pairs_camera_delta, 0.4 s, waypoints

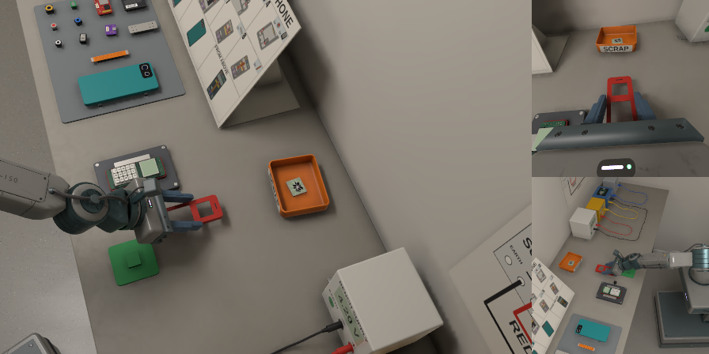R -144 66 1019, 68 7 73, 35 84 -41, 49. Base. Camera 975, 9 -47 -88

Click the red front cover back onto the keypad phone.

position x=-69 y=-63 z=+0 rotation rx=+0.0 ry=+0.0 rz=+0.0 grip=-11 | base forward=+0 left=+0 turn_left=+0.0
